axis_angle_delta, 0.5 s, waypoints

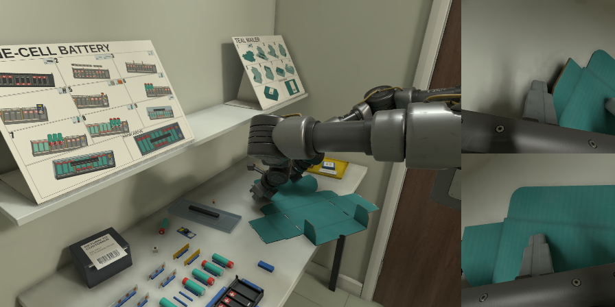R 685 7 18, 58 18 -80, 7 -98 -18, 0. L 673 141 16, 59 -10 -80, 8 -98 18, 0. Base. Camera -9 839 613, 70 -59 -39, -64 -77 0

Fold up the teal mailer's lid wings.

right position: -0.8 -1.5 1.4; rotation: -0.09 0.05 -0.99 2.9; gripper: 0.0
left position: 0.3 0.5 0.5; rotation: 0.29 0.02 -0.96 1.6
base: 0.0 0.0 0.1
